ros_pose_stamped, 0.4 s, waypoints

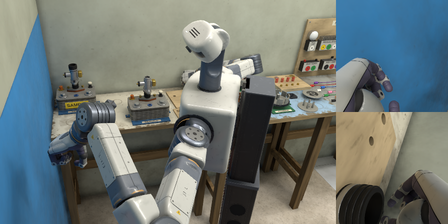R 265 -796 29, 24 -65 -72, 94 34 0, 7, tips 15 31 125, 15 63 126, 6 43 74, -10 40 67, -21 39 60. L 376 353 293, 0 0 -100, -100 9 0, 7, tips 18 -31 107, 18 -63 108, 6 -43 74, -10 -40 66, -21 -39 60. Base. Camera -32 934 879, 20 -83 -52, -97 -25 3
right_pose: {position: {x: 0.2647, y: -0.7960, z: 0.0290}, orientation: {x: 0.531, y: 0.760, z: -0.215, w: 0.308}}
right_gripper: {position: 0.0075}
right_thumb: {thumb_x: 0.0148, thumb_y: 0.0306, thumb_z: 0.1248}
right_index: {index_x: 0.0152, index_y: 0.0627, index_z: 0.1256}
right_middle: {middle_x: 0.0064, middle_y: 0.0434, middle_z: 0.0745}
right_ring: {ring_x: -0.0099, ring_y: 0.0400, ring_z: 0.0665}
right_little: {little_x: -0.0214, little_y: 0.0391, little_z: 0.0599}
left_pose: {position: {x: 0.3755, y: 0.3527, z: 0.2929}, orientation: {x: 0.675, y: -0.738, z: 0.001, w: 0.000}}
left_gripper: {position: 0.0071}
left_thumb: {thumb_x: 0.0177, thumb_y: -0.0311, thumb_z: 0.1068}
left_index: {index_x: 0.0179, index_y: -0.0632, index_z: 0.1080}
left_middle: {middle_x: 0.0060, middle_y: -0.0431, middle_z: 0.0739}
left_ring: {ring_x: -0.0103, ring_y: -0.0405, ring_z: 0.0663}
left_little: {little_x: -0.0211, little_y: -0.0389, little_z: 0.0597}
base: {forward: 0.0000, left: 0.0000, turn_left: 0.000}

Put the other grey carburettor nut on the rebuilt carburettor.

right_pose: {position: {x: 0.2694, y: -0.8068, z: 0.0145}, orientation: {x: 0.547, y: 0.747, z: -0.224, w: 0.306}}
right_gripper: {position: 0.0073}
right_thumb: {thumb_x: 0.0147, thumb_y: 0.0307, thumb_z: 0.1248}
right_index: {index_x: 0.0150, index_y: 0.0625, index_z: 0.1255}
right_middle: {middle_x: 0.0062, middle_y: 0.0434, middle_z: 0.0740}
right_ring: {ring_x: -0.0099, ring_y: 0.0400, ring_z: 0.0659}
right_little: {little_x: -0.0212, little_y: 0.0391, little_z: 0.0599}
left_pose: {position: {x: 0.3755, y: 0.3527, z: 0.2929}, orientation: {x: 0.675, y: -0.737, z: 0.003, w: 0.001}}
left_gripper: {position: 0.0078}
left_thumb: {thumb_x: 0.0180, thumb_y: -0.0309, thumb_z: 0.1068}
left_index: {index_x: 0.0180, index_y: -0.0628, index_z: 0.1079}
left_middle: {middle_x: 0.0059, middle_y: -0.0432, middle_z: 0.0738}
left_ring: {ring_x: -0.0099, ring_y: -0.0400, ring_z: 0.0655}
left_little: {little_x: -0.0213, little_y: -0.0394, little_z: 0.0590}
base: {forward: -0.0007, left: -0.0003, turn_left: -0.001}
